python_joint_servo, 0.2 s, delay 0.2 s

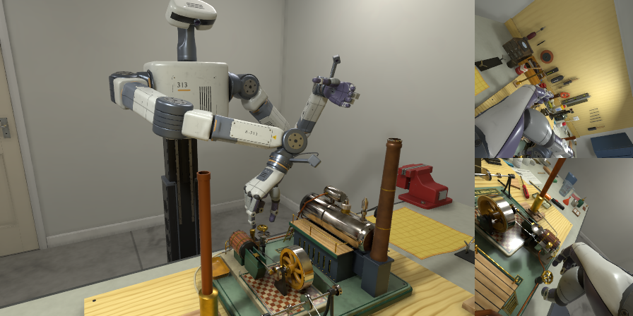R joints 79 -9 -100 59 66 -111 149, 556 33 96, 0 -1 -100, 15 -99 1, 30, tips 15 16 125, 15 78 126, 6 44 74, -10 40 66, -21 39 60. L joints 0 41 37 131 82 -58 92, 471 319 436, 45 -88 11, -88 -42 24, 96, tips 15 12 123, 21 -106 124, 4 -106 125, -13 -107 122, -28 -104 102. Torso joints 823. Camera 1179 -344 462, -87 42 -26, 44 90 0
right.servo_j([1.386, -0.163, -1.737, 1.026, 1.158, -1.931, 2.604])
right.gripper.move(0.030)
right.move_thumb(0.015, 0.016, 0.125)
right.move_index(0.015, 0.078, 0.126)
right.move_middle(0.006, 0.044, 0.074)
right.move_ring(-0.010, 0.040, 0.066)
right.move_little(-0.021, 0.039, 0.060)
left.servo_j([0.007, 0.722, 0.646, 2.287, 1.428, -1.015, 1.612])
left.gripper.move(0.096)
left.move_thumb(0.015, 0.012, 0.123)
left.move_index(0.021, -0.106, 0.124)
left.move_middle(0.004, -0.106, 0.125)
left.move_ring(-0.013, -0.107, 0.122)
left.move_little(-0.028, -0.104, 0.102)
torso.move(0.823)

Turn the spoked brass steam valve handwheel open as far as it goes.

right.servo_j([1.358, -0.168, -1.749, 1.005, 1.139, -1.908, 2.603])
right.move_index(0.016, 0.078, 0.126)
right.move_ring(-0.010, 0.040, 0.067)
right.move_little(-0.021, 0.039, 0.059)
